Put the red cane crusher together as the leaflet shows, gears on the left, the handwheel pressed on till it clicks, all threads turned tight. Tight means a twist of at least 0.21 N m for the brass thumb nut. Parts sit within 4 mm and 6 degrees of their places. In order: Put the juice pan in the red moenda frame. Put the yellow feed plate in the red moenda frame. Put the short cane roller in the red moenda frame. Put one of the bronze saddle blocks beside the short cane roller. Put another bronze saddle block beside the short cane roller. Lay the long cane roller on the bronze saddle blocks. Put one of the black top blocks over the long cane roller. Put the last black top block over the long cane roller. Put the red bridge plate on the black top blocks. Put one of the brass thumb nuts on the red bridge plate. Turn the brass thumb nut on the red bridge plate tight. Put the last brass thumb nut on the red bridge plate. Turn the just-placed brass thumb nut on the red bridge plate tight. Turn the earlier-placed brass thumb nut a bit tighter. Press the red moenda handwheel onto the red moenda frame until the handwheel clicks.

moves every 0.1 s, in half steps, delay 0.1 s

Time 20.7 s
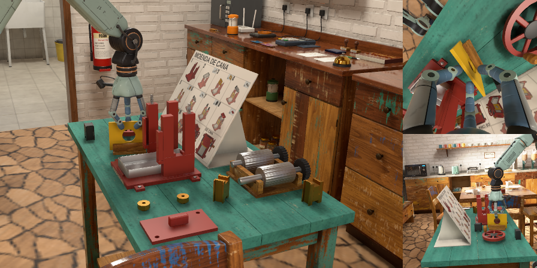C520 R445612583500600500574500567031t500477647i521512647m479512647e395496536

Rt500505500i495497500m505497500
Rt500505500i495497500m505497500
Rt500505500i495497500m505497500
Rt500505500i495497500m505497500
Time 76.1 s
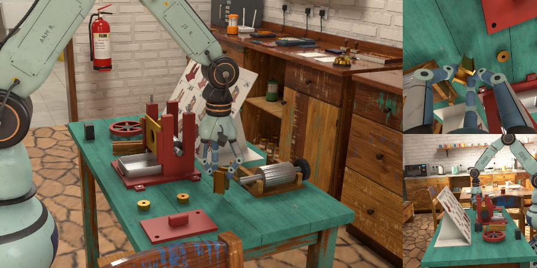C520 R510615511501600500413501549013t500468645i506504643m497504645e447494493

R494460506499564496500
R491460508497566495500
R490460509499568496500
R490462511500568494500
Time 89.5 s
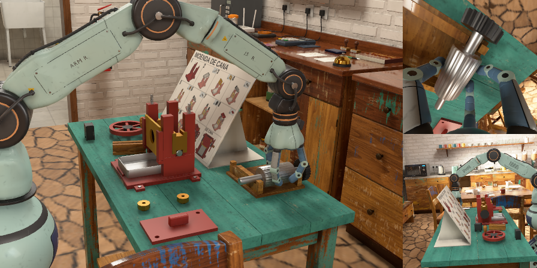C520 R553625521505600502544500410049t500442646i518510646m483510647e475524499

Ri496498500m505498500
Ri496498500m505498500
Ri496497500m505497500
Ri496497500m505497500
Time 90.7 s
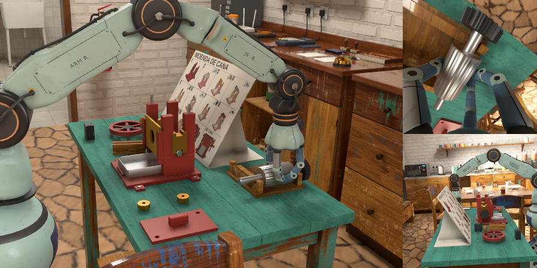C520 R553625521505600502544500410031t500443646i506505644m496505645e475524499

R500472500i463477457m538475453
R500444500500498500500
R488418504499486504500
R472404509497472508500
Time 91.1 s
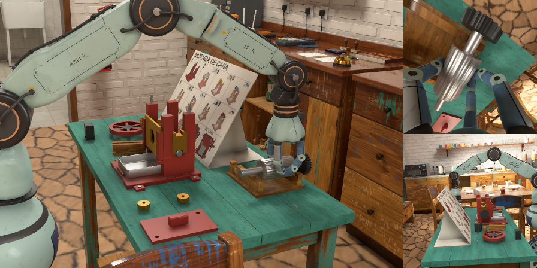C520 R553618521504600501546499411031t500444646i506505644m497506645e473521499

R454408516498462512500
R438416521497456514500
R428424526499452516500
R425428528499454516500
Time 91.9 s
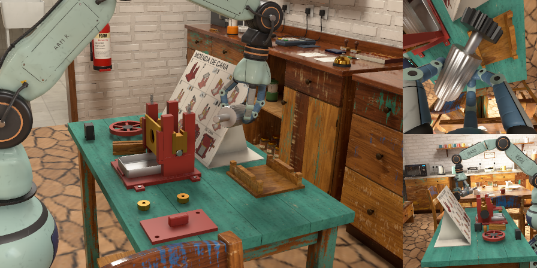C520 R525587532486599495589510457031t500444646i506506644m497506645e457504501

R420450549506454521500
R423454552506456519500
R423460554508456520500
R421468553508458520500
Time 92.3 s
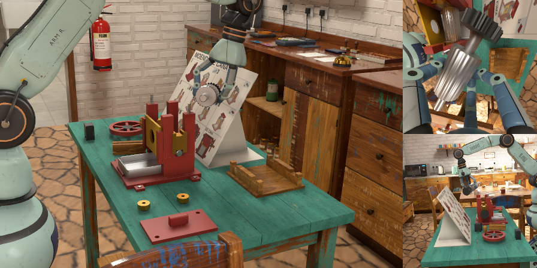C520 R505577544475596492597525494031t500445646i506506644m497506645e449499505

R425480548508462520500
R430490544508464520500
R440504535509468518500
R448516529508472515500
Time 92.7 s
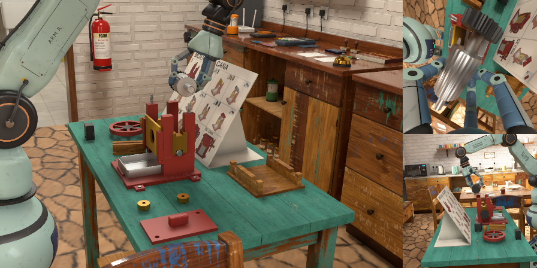C520 R490576554466593489591536521031t500445646i506506644m497506645e445498508

R464524519506478513500
R474528514507482511500i463476457
R485526508506486508500
R493518502504490508500
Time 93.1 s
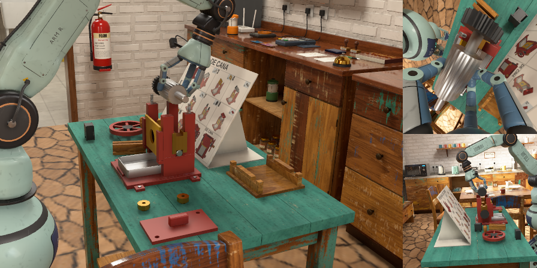C520 R484582557462591488584540536031t500445646i506506644m497506646e445499510

R498508499501494504500
hold
hold
R500494500501500503500
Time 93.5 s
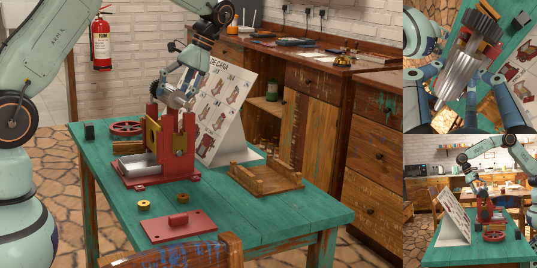C520 R483584557461591487583541538031t500445646i506506644m497506646e445500511

hold
R500494500499500502500
hold
hold
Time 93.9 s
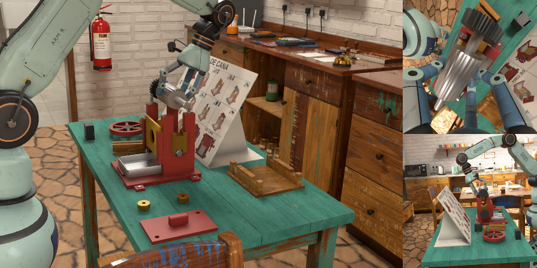C520 R483584557460591487582542539031t500445646i506506644m497506646e446500511

hold
R501514498496502501500
R499534497494502500500
R498542499
R498540499
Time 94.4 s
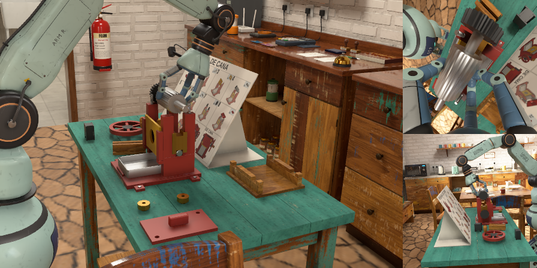C520 R483590557461591485583542537031t500445646i506506644m497506646e447502513

R501534498
R501528498
R501518498
R500508500
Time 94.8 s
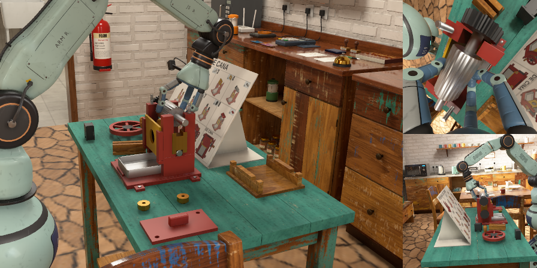C520 R483597557461591485583542537031t500445646i506506644m497506646e449503514

R499500504
R497498508
R499500504502500501500
R500504500505500504500
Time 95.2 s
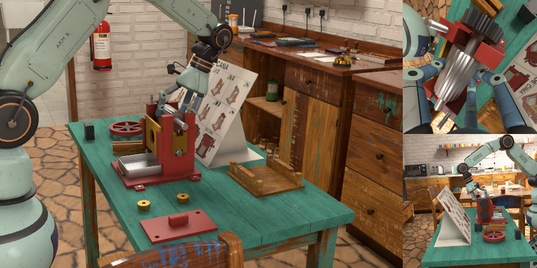C520 R483599557461591485583542537031t500445646i506506644m497506646e449504514

R501508498505500504500
R501512496503500503500
R501512496
R501510498
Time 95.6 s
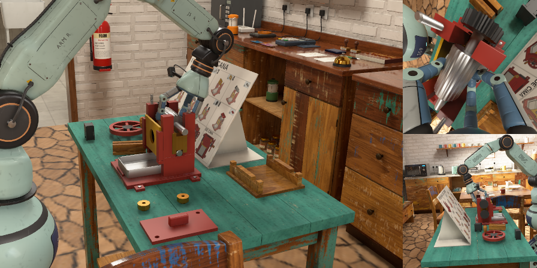C520 R483603557459591488582542538031t500445646i506506644m496506646e450505514

R500506500
R502502501
R502498501
Rt500547486
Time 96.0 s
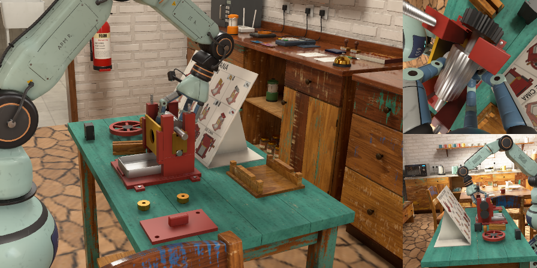C520 R483605557459590488582542538031t500445646i506506644m496506646e451505515

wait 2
R498502499502500501500t500497500i490491491m512489487
Rt500485499i513504502m487504501
R499502497500500500500t500483498m486505501
R499500497t500487498i511505503
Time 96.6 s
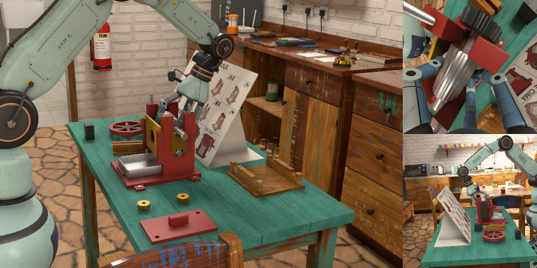C520 R483605557459591489582542539042t500435646i510507644m492506645e451505514

Rt500501500i507504502m490504502
Rt500506501i502502501m496501501
Rt500512501i501500500m499500500
Rt500509501
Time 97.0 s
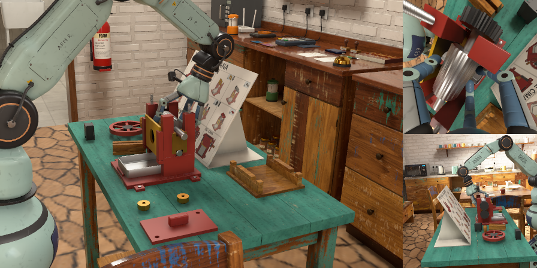C520 R483605557459591489582542539055t500437646i519511647m481511647e451505514

Rt500502501i499500500
Rt500499500m501500500
Rt500497500
Rt500496499
R502496501t500498500
R511474506t500501500
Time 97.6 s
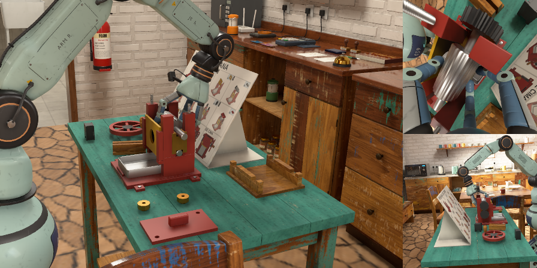C520 R483605557459591489582542539053t500438646i518511647m482511647e451505514

R521448511
R527426515500496500500t500502500
R523416520504488499500
R500426542513472494500
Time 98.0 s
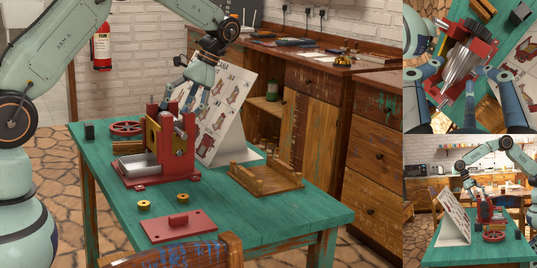C520 R488590560460591489581541543052t500440646i518511647m482511647e450505514

R476442566521456488500
R459466583523448487500
R453488594523446487500
R452502600522444486500
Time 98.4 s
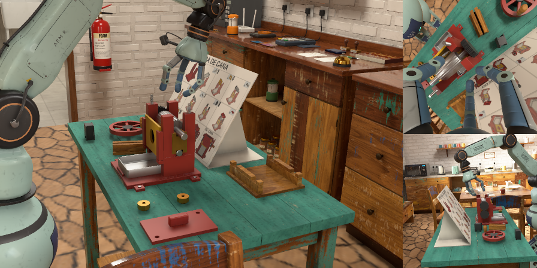C520 R482582575471595491565526571052t500440646i518511647m482511647e445502517

R453516596519444487500
R456542586517444487500
R465564573516446484500
R473580554514448484500
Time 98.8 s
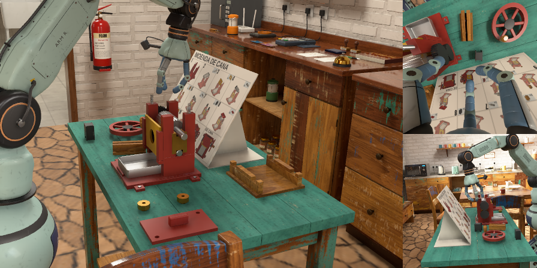C520 R472590597486599495526509596052t500440646i518511647m482511647e438505527

R482584536511450485500
R488580523508456488500
R490568516506464489500
R495552509505474491500
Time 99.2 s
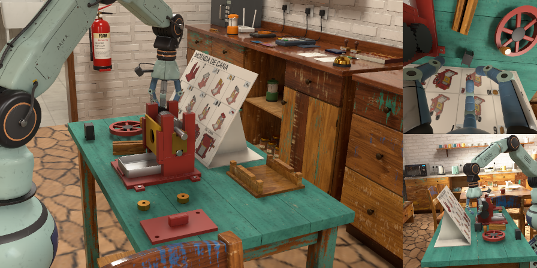C520 R469606603496600498496502600052t500440646i518511647m482511647e437508532

R496538505504480493500
R497522501502488494500
R500508500501496498500
hold
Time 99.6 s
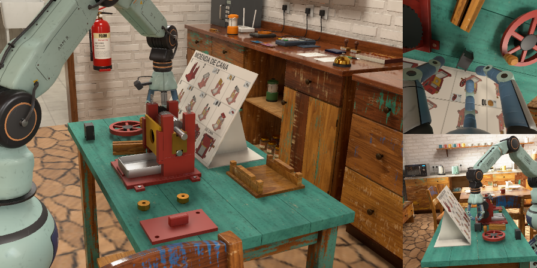C520 R469613604501600500483500599052t500440646i518511647m482511647e437509534

hold
Rt500515500
Rt500520500
hold
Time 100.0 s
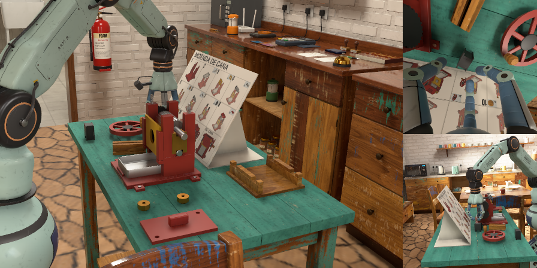C520 R469613604500600500483500599046t500449647i518511647m482511647e437509534

Rt500508500
hold
hold
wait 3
R498514499
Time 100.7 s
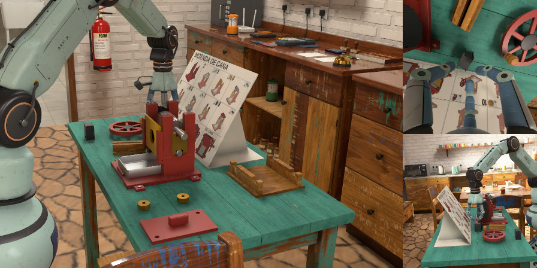C520 R469613604500600500483500599038t500461647i518511647m482511647e437509534

R498528499
R498532499
R500530500
R499528497
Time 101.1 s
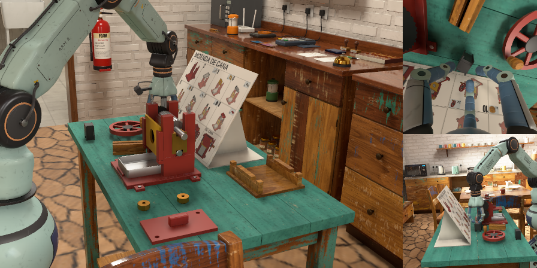C520 R468618604500600500483500599038t500461647i518511647m482511647e438512536

R498524499
R498518499
R498514499
R500510500
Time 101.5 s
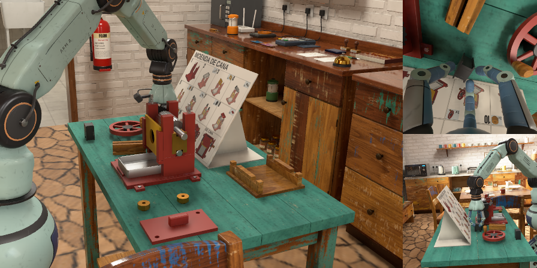C520 R468623603500600500483500599038t500461647i518511647m482511647e438513537

hold
R500500500
hold
Rt500505500i496497500m505497500
hold
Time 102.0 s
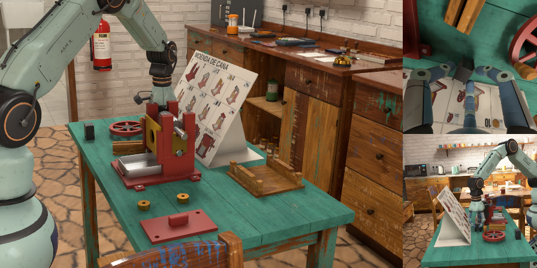C520 R468624604500600500483500599036t500462647i517510647m483510647e438514537

Rt500505500i495497500m505497500
Rt500505500i495497500m505497500
Rt500501500i495497500m505497500
Rt500499500i495497500m505497500
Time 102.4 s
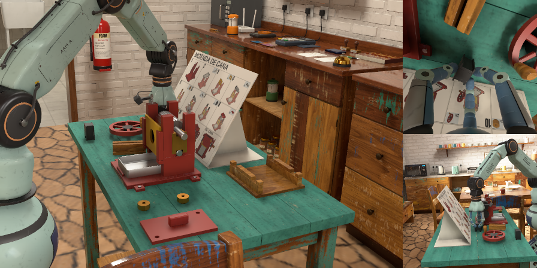C520 R468624603500600500483500599024t500466647i512507647m489507647e438514537

Ri499499499m506496499
Rm506496499
Rt500502500i497498499m502498499
Rt500518494i480488487m519488486
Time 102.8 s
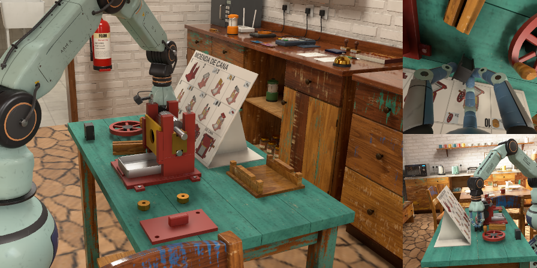C520 R468624604500600500483500599020t500465647i510506646m493505647e438514537

Rt500533485i465480469m533480467
Rt500541477i461477454m539476452
hold
Ri462477455
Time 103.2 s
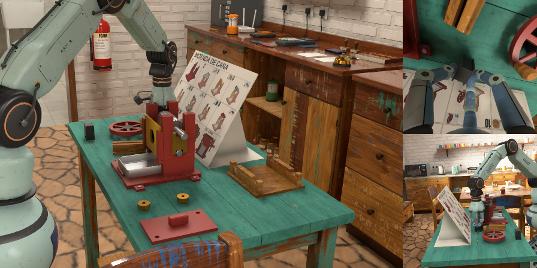C520 R468624604500600500483500599013t500468646i505504645m495504645e438514537

hold
R500494500
R500468500502500501500
R501438496503498503500
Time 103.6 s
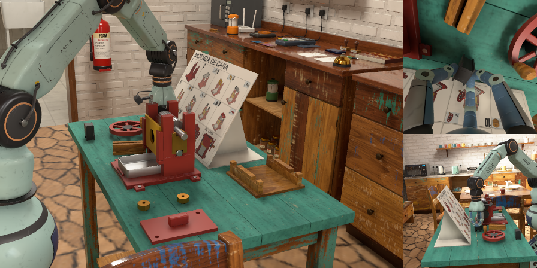C520 R468623604500600500483500599013t500468646i505505645m495504646e438514537

R503414484506492508500
R505400472508486513500
R507396460511484516500
R510396453513482517500
